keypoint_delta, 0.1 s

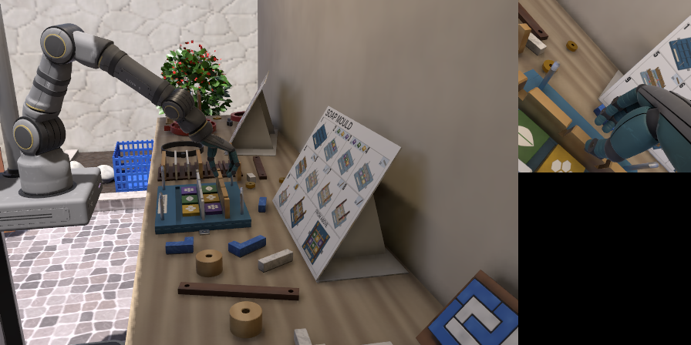R -98 394 1178, -1 100 2, 98 0 19, 20, tips 13 23 105, 18 56 106, 3 56 105. Base. Camera 490, 0 32 95, 100 0 0

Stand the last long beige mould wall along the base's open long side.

R503471550500500499500500499t500500500m500500500
